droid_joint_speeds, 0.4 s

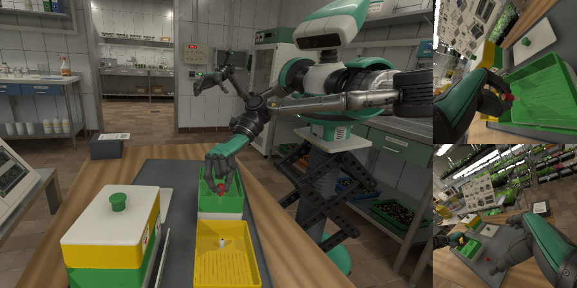R joints 42 47 -19 122 -105 56 -117, 504 -70 276, -3 88 -48, 100 6 4, 96, tips 15 -12 123, 21 106 124, 4 106 125, -13 107 122, -28 104 102. L joints 116 69 -119 111 44 -69 63, 549 372 93, 0 33 -94, -97 -22 -8, 10, tips 15 -32 124, 24 -58 126, 6 -56 125, -10 -43 56, -22 -41 51. Torso joints 215. Camera 670 856 388, -20 -92 -34, -98 19 6

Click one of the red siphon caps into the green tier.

[0.00, 0.00, 0.00, 0.00, 0.00, 0.00, 0.00, 0.00, 0.000, 0.000, 0.000, 0.000, 0.000, 0.000, 0.000, 0.000, 0.000, 0.000, 0.000, 0.000, 0.000, 0.000, 0.000, -0.05, -0.01, -0.01, -0.02, -0.05, 0.03, 0.04, 1.00, 0.000, 0.000, 0.000, 0.000, 0.000, 0.000, 0.000, 0.000, 0.000, 0.000, 0.000, 0.000, 0.000, 0.000, 0.000, 0.000]
